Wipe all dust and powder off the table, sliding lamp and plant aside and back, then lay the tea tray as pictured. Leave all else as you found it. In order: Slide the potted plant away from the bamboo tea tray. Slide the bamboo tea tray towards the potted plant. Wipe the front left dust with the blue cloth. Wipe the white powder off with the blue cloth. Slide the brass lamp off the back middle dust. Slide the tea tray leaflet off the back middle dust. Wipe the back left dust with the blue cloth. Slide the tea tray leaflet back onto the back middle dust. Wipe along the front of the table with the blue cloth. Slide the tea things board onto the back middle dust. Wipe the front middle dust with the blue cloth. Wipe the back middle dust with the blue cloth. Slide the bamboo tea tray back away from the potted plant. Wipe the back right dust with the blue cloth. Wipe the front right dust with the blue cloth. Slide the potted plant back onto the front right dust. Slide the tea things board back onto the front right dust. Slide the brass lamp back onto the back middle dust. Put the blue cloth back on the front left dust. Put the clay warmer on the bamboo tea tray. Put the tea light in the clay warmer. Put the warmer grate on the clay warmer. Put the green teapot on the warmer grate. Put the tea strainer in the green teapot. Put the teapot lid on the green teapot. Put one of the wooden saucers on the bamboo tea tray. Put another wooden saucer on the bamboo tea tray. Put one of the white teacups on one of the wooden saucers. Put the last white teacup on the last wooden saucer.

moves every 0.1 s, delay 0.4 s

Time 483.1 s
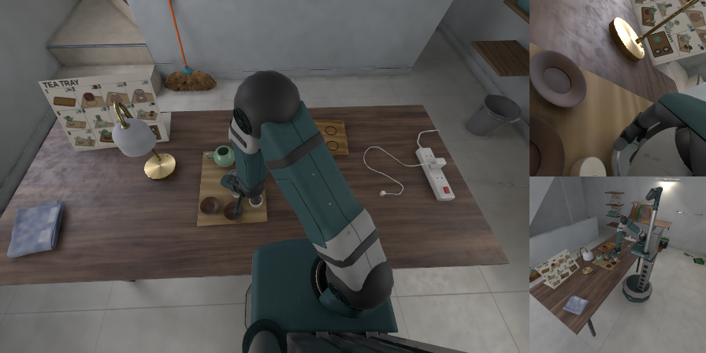C560 R471701350511598515419500559033t515513625i515580626m506544574e499562317 E500560

hold
Rt500506500i500494500
Rt500512500i500488500
R500500500t500512500i500487500
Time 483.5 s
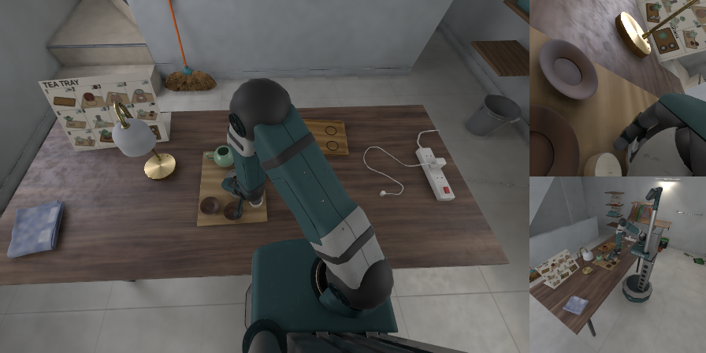C560 R471705350511598516419500559033t515513625i515580626m506544574e498565319 E500560

Rt500506500i500493500
Rt500501499
Rt500505498i501493498m500500499
Rt501509498i502489497m500500497
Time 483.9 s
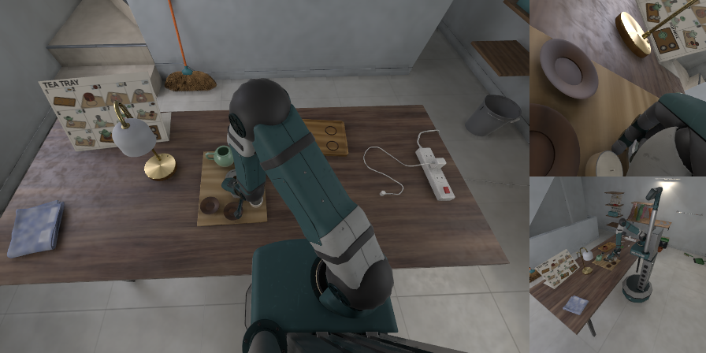C560 R471705350511598516419500559020t515522625i515571626m506544574e498565319 E500560

Rt501511498i502489497
Rt501512498i501489498m500500497
Rm500500497
Rm500500497
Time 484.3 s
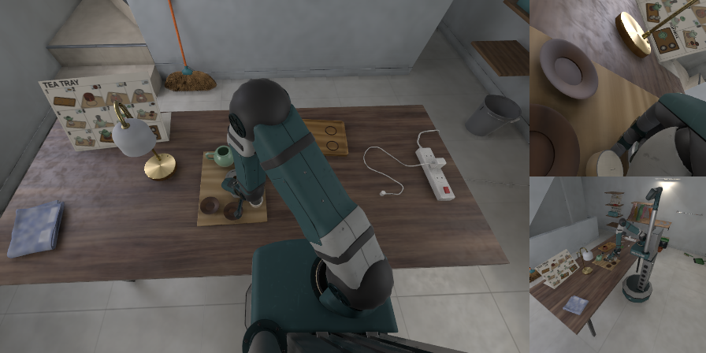C560 R471705350511598516419500559020t515521624i515569626m506544573e498565319 E500560

Rm500500497
hold
Ri502489497m500500497
hold
